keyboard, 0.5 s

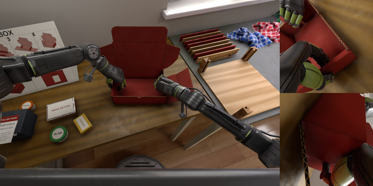R 115 560 439, 3 42 91, -100 -3 5, 0, tips 17 36 106, 19 50 108, 7 46 62, -10 43 56, -22 42 51. L -124 561 390, -17 99 1, -98 -17 8, 12, tips 16 -34 123, 23 -62 124, 6 -61 123, -10 -41 65, -21 -39 58. Base. Head 0 57. Camera 1406, 0 84 54, 100 0 0

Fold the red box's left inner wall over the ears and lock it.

L> a4 r3 w1 k1 q2 l12 x12 thumb 1 -7 -6 index 1 0 0 middle 0 1 0 ring 0 -4 -3 little 0 -1 -3
